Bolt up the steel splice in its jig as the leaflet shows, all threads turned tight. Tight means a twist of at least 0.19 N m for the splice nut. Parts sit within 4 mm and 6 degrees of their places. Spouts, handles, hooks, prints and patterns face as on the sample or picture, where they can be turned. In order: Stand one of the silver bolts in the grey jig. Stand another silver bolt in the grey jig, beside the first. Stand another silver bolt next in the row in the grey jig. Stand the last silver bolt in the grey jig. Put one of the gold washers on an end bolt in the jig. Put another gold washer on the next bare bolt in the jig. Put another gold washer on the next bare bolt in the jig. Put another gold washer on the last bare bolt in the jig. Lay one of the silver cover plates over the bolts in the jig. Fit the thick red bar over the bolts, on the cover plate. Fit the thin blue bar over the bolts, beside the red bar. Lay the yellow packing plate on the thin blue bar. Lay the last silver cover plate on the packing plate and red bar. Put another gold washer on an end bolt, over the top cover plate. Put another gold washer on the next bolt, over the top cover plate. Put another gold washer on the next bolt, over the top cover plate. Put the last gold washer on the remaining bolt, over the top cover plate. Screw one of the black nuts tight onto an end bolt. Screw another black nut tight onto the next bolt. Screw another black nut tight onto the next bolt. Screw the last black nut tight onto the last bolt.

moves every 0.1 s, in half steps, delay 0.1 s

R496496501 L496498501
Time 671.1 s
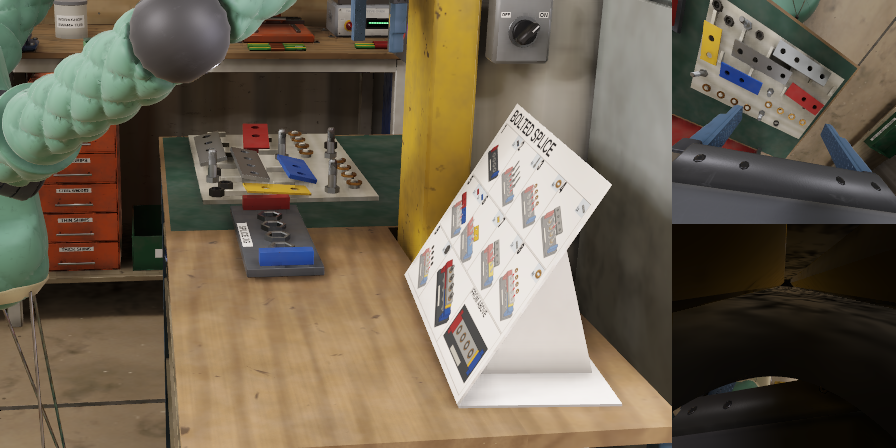C517 R517563682500600500545500411110e452544579 L461565808500600500455500589110e360529882

B498500494
B494500479
B490500462
B487501450
B486501448
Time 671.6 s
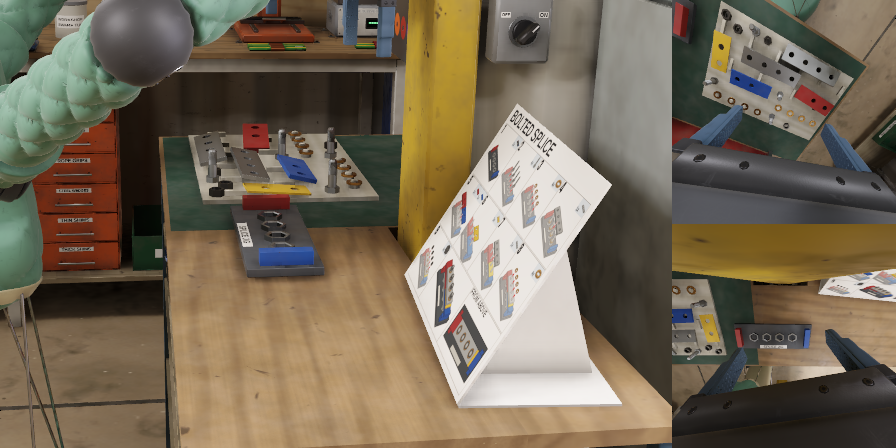C517 R511563667500600500538500407110e442545571 L465565797500600500462500593110e368529879

B487500455
B492500472
R502498510
hold
hold
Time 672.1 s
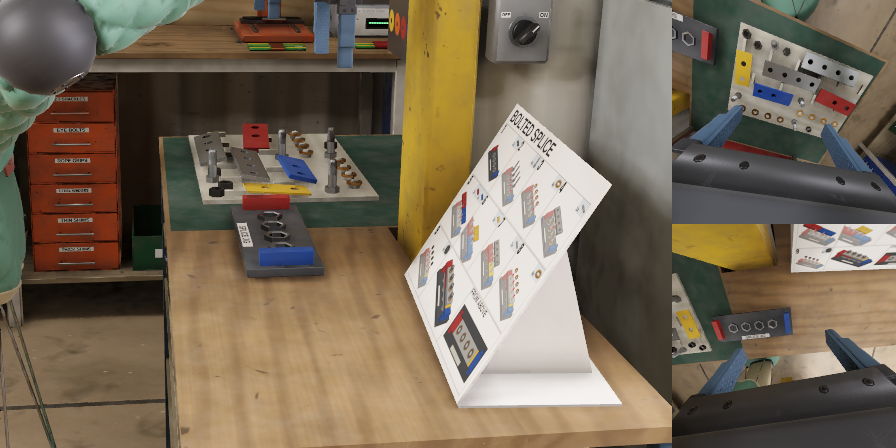C517 R500563646500600500528500404110e419544557 L469565780500600500472500596110e384530871

hold
L492492492
hold
hold
hold
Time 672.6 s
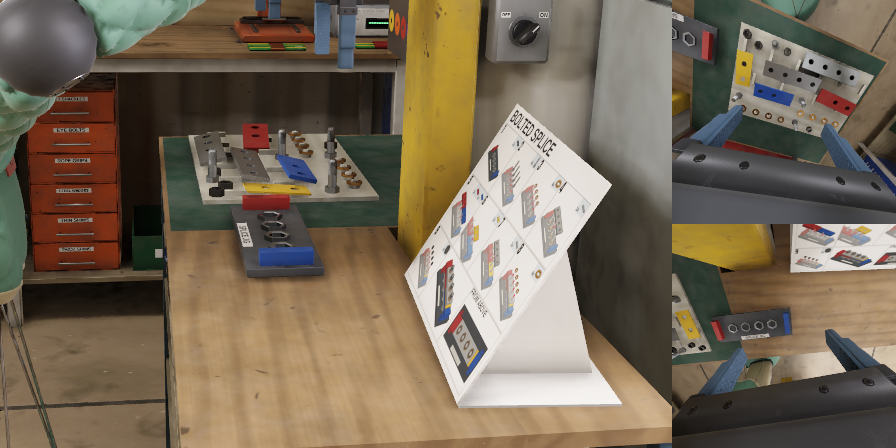C517 R500563645500600500528500404110e418545556 L469565779500600500472500596110e384529871

hold
hold
R504496476e516528494 L508498488500494500460
R509496450e524558482 L520502476500490500460
R519500422e518568476 L533532463500484500460
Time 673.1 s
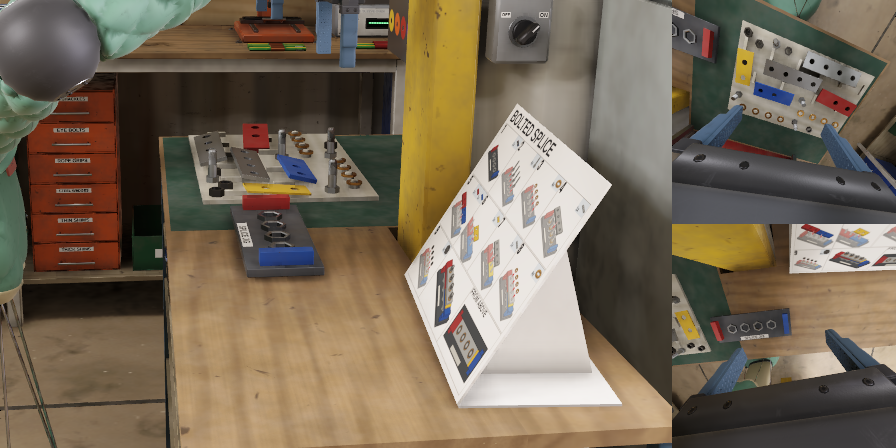C517 R501563643500600500528500404110e419546556 L471565778500600500470500595106e385529870

R524500408e502550478 L541564457500480500460
R526496404e494538480 L543582457500478500462
R524494406e492530482 L541578457500478498500
R522494408e492528484 L539578457500480498500
R522494404e492524486 L541580455498480498500
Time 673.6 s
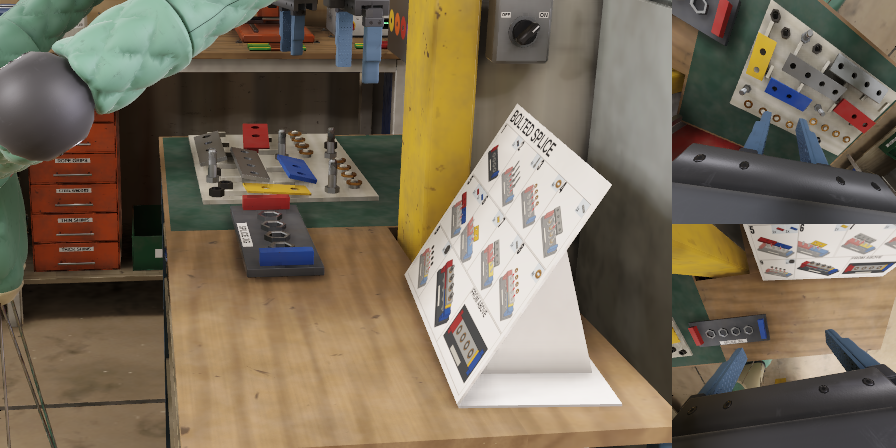C517 R508563618499600500528501404110e418561549 L482583767500600501453499588036e396530862

R524496402e488512488 L545582453498478498500
R524496402e482500490 L545582451500478500500
R524496406e488494496 L543580453500478500500
R520496412e490494498 L543578455500478498500
R515496436e496494500 L539576459500480498500
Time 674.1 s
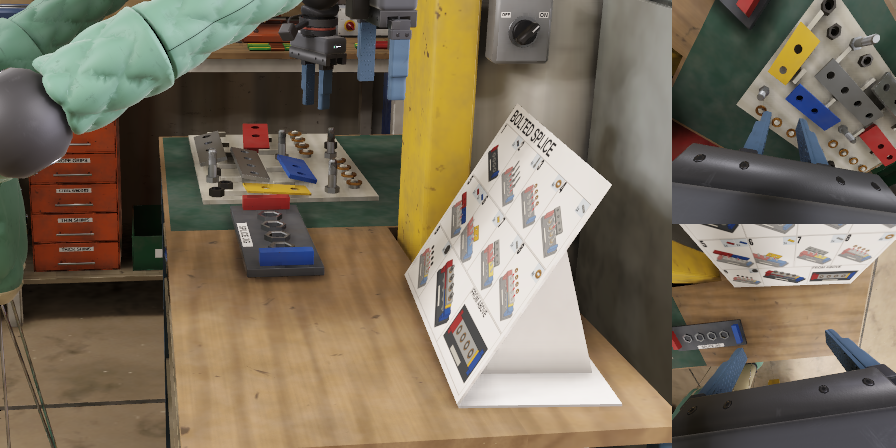C517 R515564592499600501528501404110e413564545 L494605754499600500436499577036e411534851

R507494460e498492502 L535572463498482498500
R504494482e504494504 L524558476498488498500
L510540488500494498500
L502516496
L498502500
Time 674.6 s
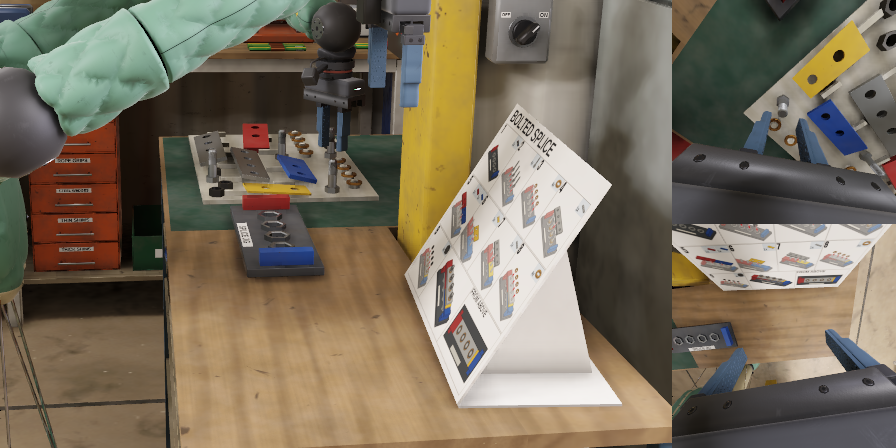C517 R518563584500600500528500404110e412564544 L501621747500600500428500569036e421540843

hold
hold
hold
hold
R496494502
R494492504 L496494502
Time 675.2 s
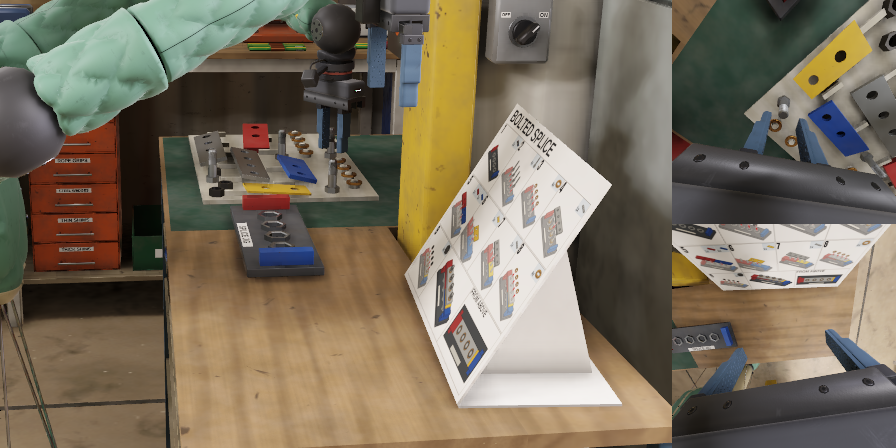C517 R518563584500600500528500404110e411564544 L501621747500600500428500570036e422540843

hold
L496496502
hold
hold
L498516502
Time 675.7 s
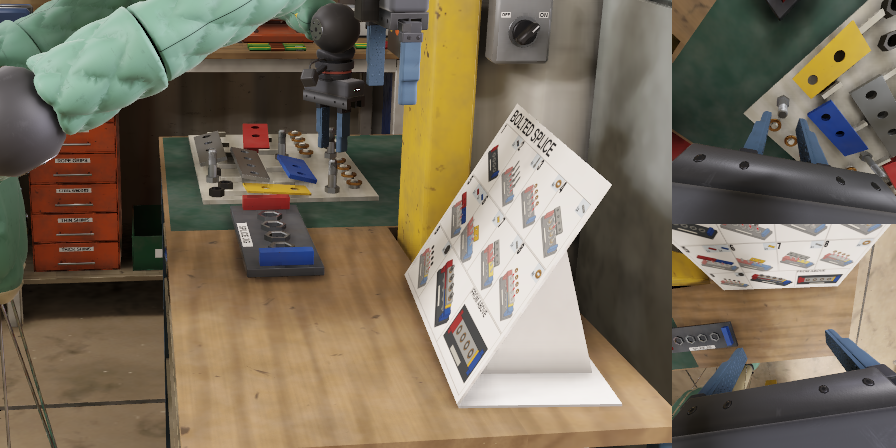C517 R517563585500600500528500404110e411564544 L501621747500600500428500569036e421540843

L498534500
R496496502 L498546500
L498546500
L498536502e520522490
L498522502e516516490
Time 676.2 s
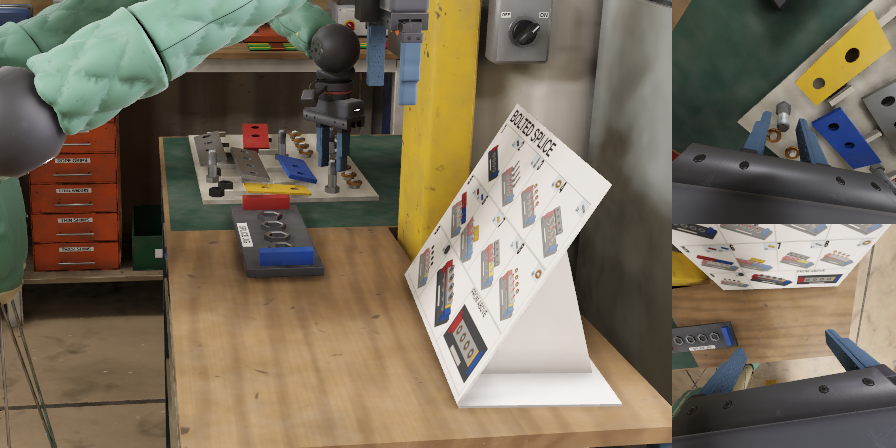C517 R517563585500600500528500404110e411564544 L501631747500600500428500570036e424544843

L498506500e512512490
Le512512490
L498498502
L498498502498500502464
hold
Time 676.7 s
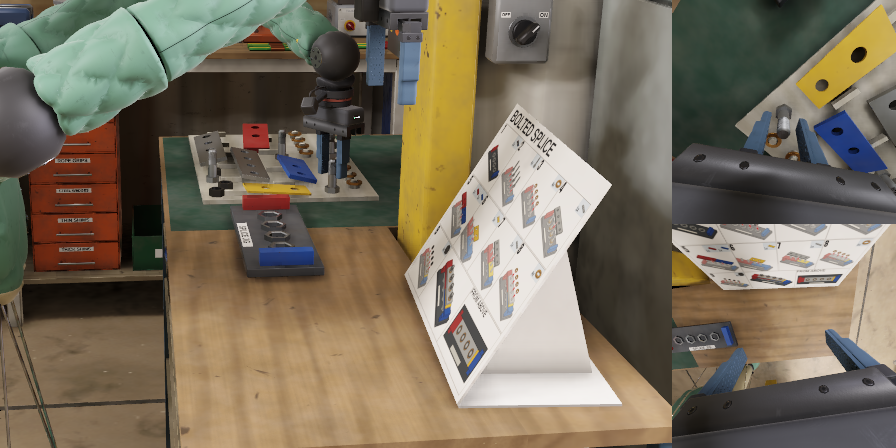C517 R517563584500600500528500404110e411564544 L501633747500600500428500570036e424545843

L498496502500500500500
hold
L496496500
hold
hold
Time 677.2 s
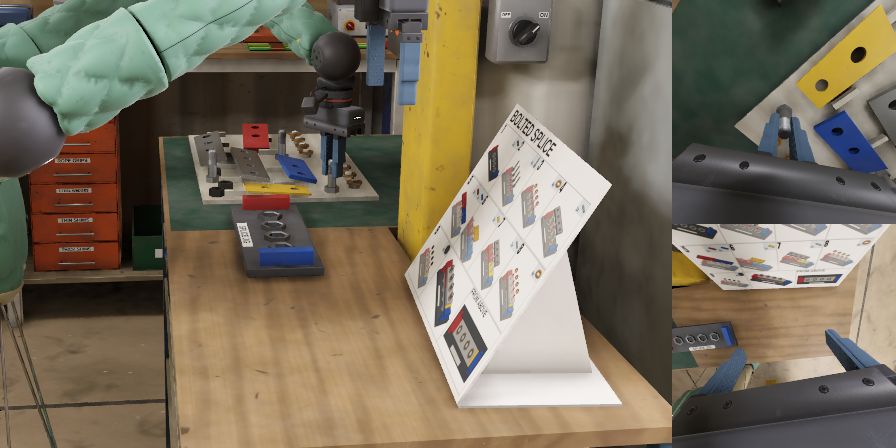C517 R517563584500600500528500404110e411564544 L501633747500600500428500570015e425545843

hold
L498470502
L498440500
L496414494e494470484
L492410484500498500500e496466474
L485432450500496500500e509470454
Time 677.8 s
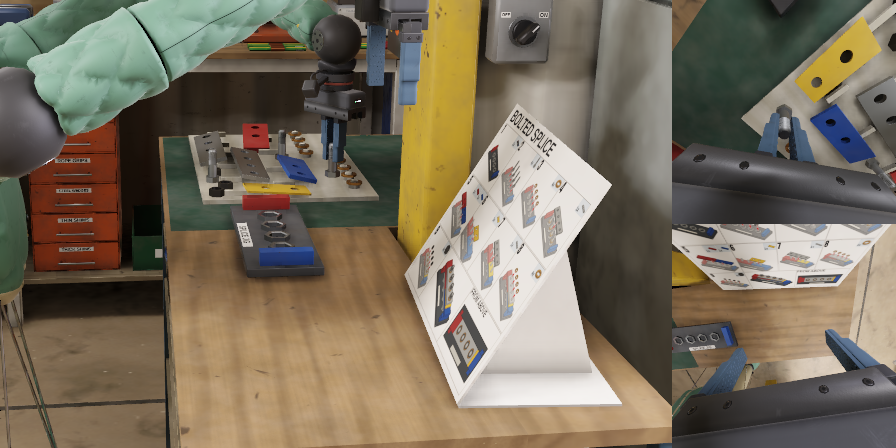C517 R517563585500600500528500404110e411564544 L501623746500600500428500569015e422541843

L481464416500494500500
L476486398500492500500
L474494396500490500500e537490419
L472496394500492500500e534490413
L472496392500492498500e534492409
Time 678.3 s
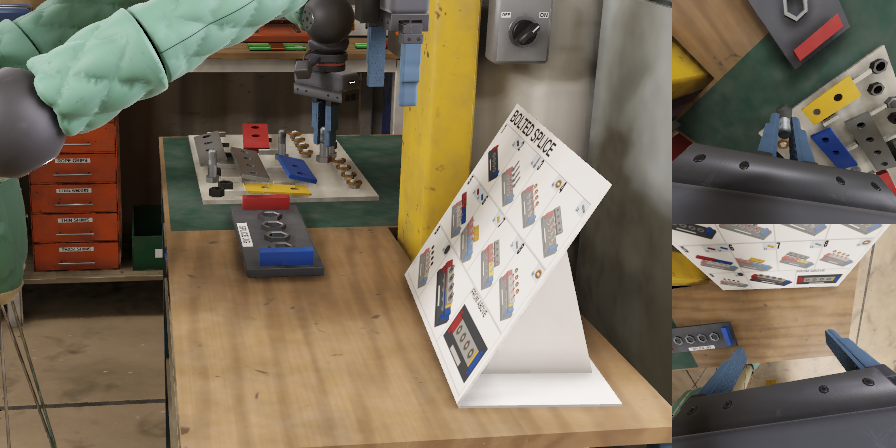C517 R518563584500600500528500404110e411564544 L497614725499600500424500565015e426534828

L474498394498492498500e532498411
L474496396498492500500e530500409
L474498394498492500500e528502404
L474496394500492500500e526502404
L474496394500492500500e524504402
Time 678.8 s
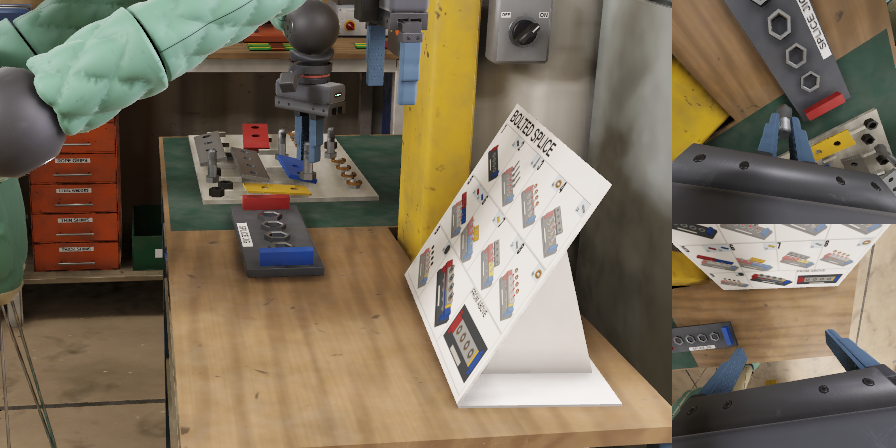C517 R517563585500600500528500404110e411564544 L491614697500600500419500559015e432530806

L474496394498492500500e522506400
L474498396498492500500
L472500394498492500500
L476514406500492498500
L481530422500494498500
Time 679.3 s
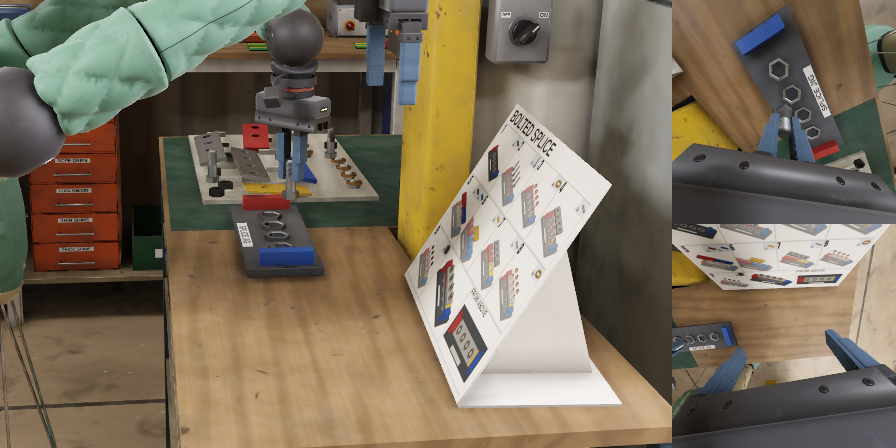C517 R517563584500600500528500404110e411563544 L484615668499600500415499553015e435529782

L487538454e515528442
L494534484498498500500e513526468
L496520500
hold
hold
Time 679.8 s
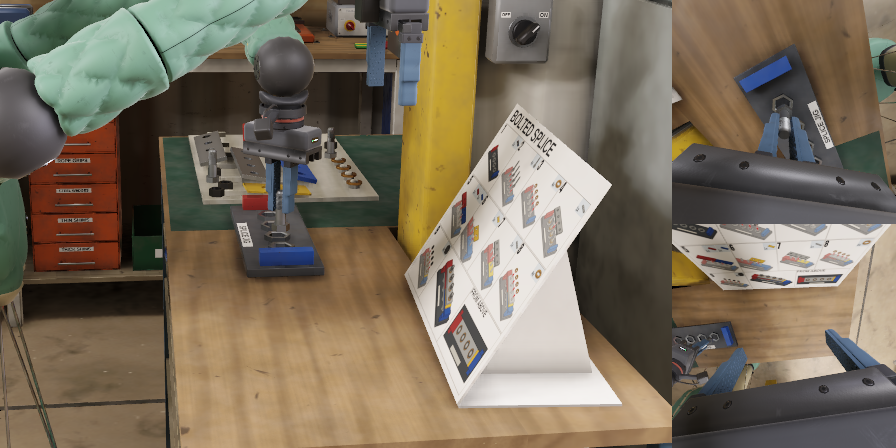C517 R517563585500600500528500404110e412563544 L482623657500600499413500550015e437533772

hold
hold
hold
L500500500
L502504498500502500500
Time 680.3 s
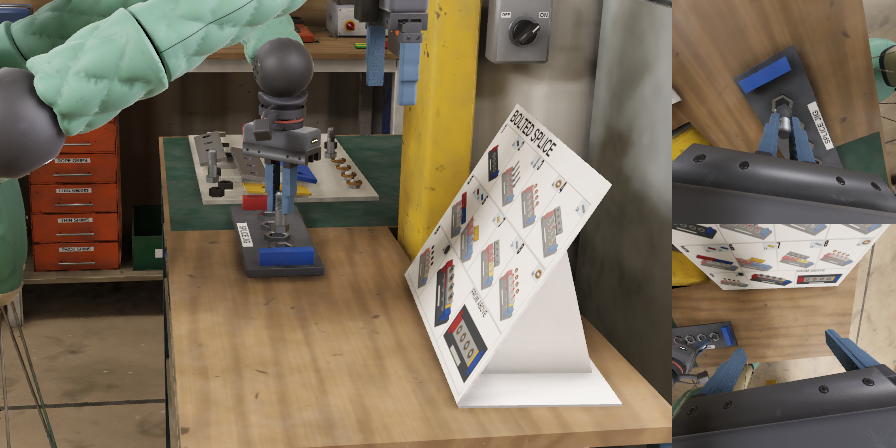C517 R517563584500600500528500404110e412563544 L482623657500600499413500550015e437533772

L502508498
L498510498
L496512500
L496512502
L498512502
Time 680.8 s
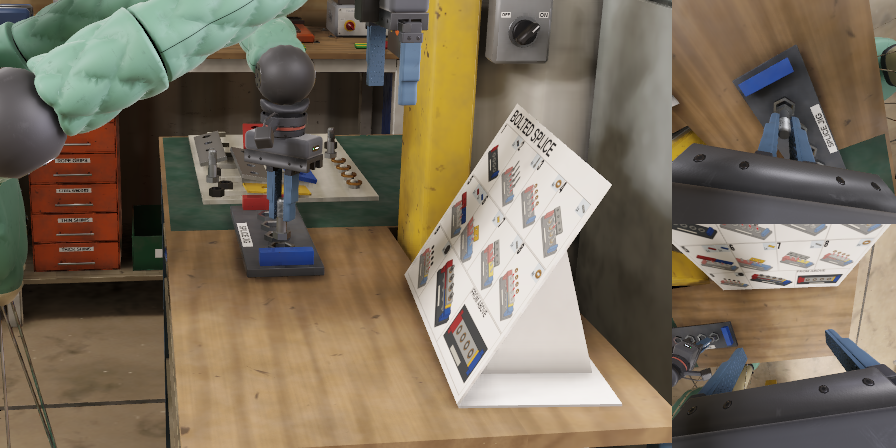C517 R517563584500600500528500404110e412563544 L482626656500600500414500551015e438535771

L498514502
L498514502
L498514502
hold
hold
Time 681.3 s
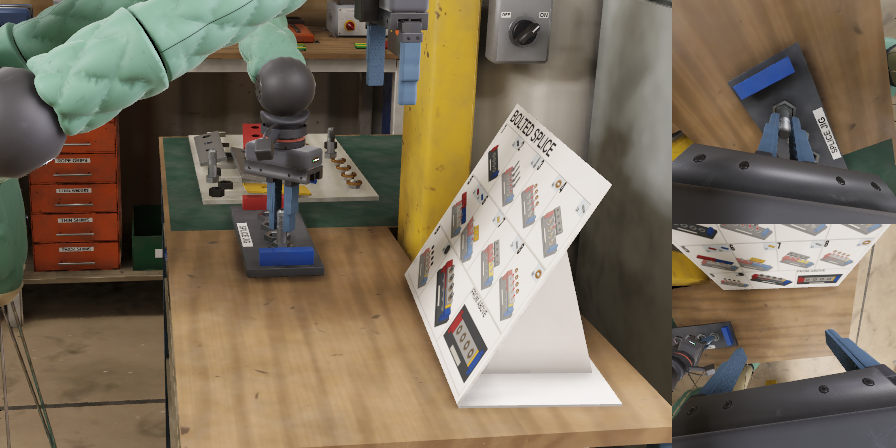C517 R517563585500600500528500404110e412563544 L482631656499600500414500551015e439537770

hold
L498498500500500498517
hold
hold
L498498502
L496492502
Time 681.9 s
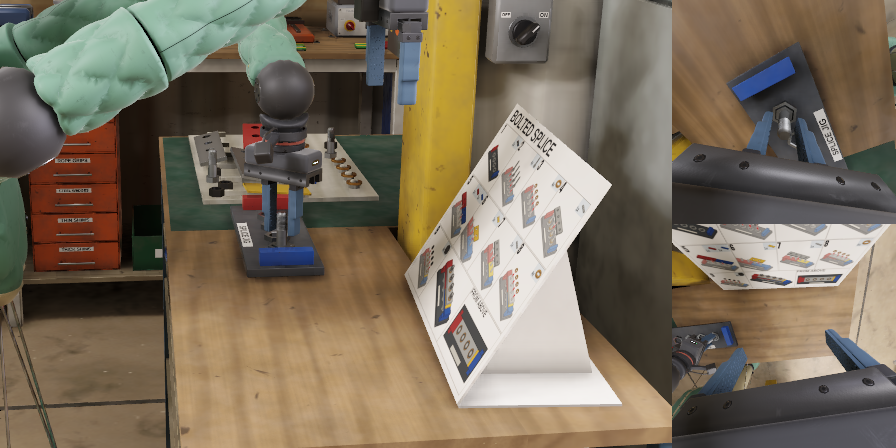C517 R517563584500600500528500404110e412563544 L483631656500600500414500551032e439537770

L496468502
L496442504500500500504e494490492
L496420510e488478498
L490414518e486476510
L479438550500498500500e487478540
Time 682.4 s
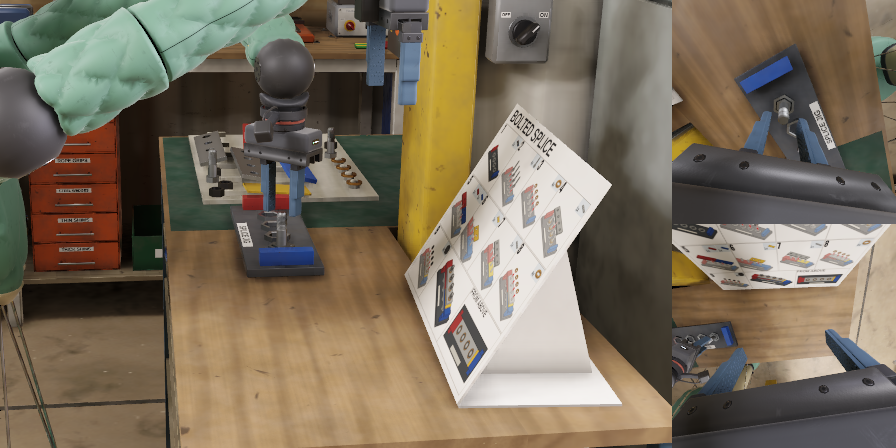C517 R517563585500600500528500404110e412563544 L482621657500600500414500551036e436532772

L469470585500496500500e485480568
L464490605500494500500e483484584
L462498605500494500500e483488584
L460504603500494502500e483492582
L460504601e479492582
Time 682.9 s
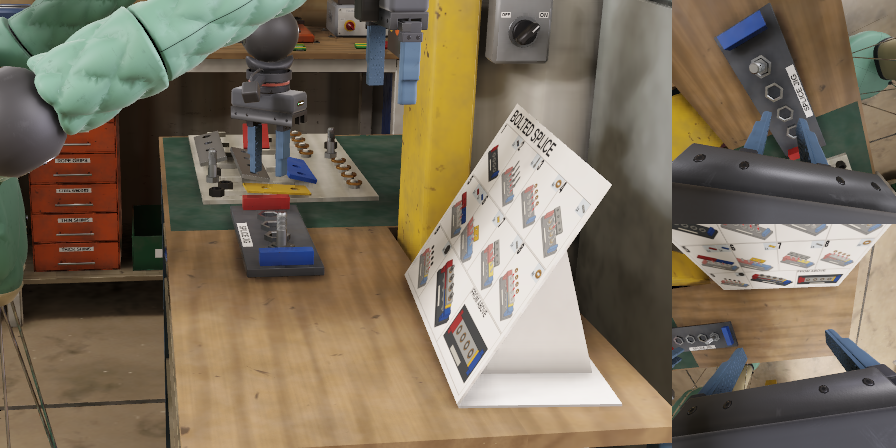C517 R517563585500600500528500404110e412563544 L475613678501600499412501548036e430524792

L460504605502496500500
L462502605502494500500
L462502607500494500500e470500587
L462504605500494500500e465500585
L462502603e463502581
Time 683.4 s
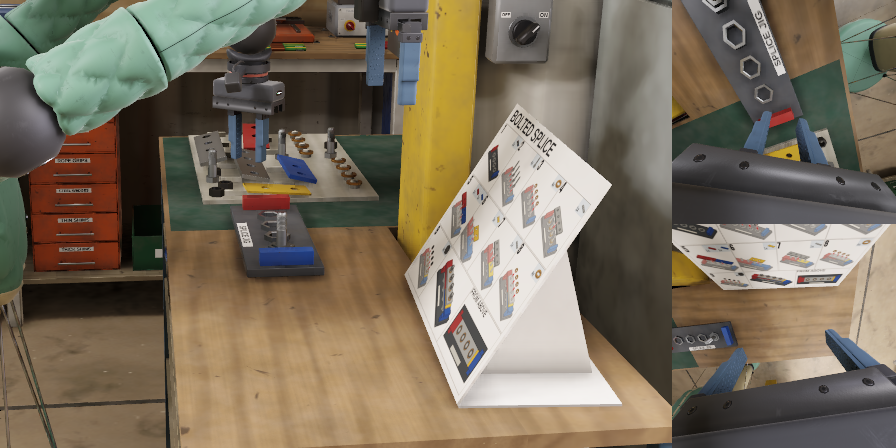C517 R517563585500600500528500404110e412564544 L465615705500600500410501543036e420520817

L462502605502496502500e459506583
L460502605500494502500e455510585
L460504605500494500500e453512585
L460504607502494500500e449514585
L462502603502496500500e449516579
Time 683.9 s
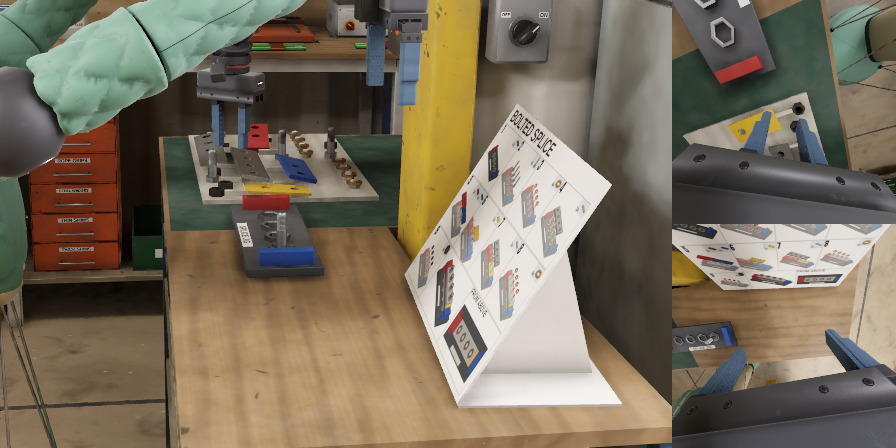C517 R517563584500600500528500404110e412564544 L456617732500600499408501539036e405520842

L464504599500496500500e447520577
L466506593500494500500e447522571
L475514566e469522547
L485518538e490518522
L492512516
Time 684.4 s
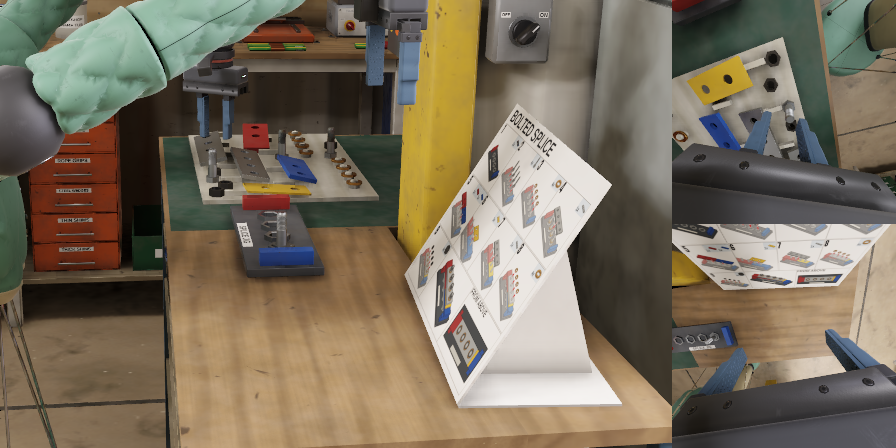C517 R517563585500600500528500404110e411564544 L447619756501600499406501535036e390525862

hold
hold
hold
L494516502
L492534502
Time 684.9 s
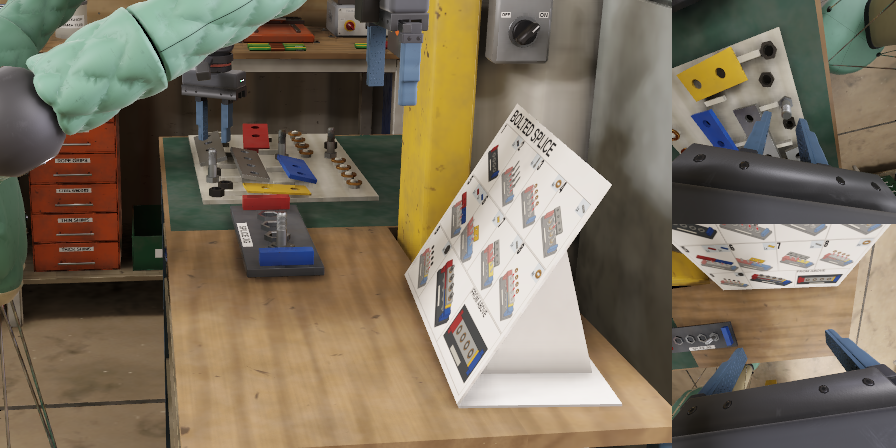C517 R517563584500600500528500404110e412564544 L446621758500600500406500535036e389525864

L494546502
L496546502e532516489
L496536502e526512490
L496522502e520510492
L498508500500500500500
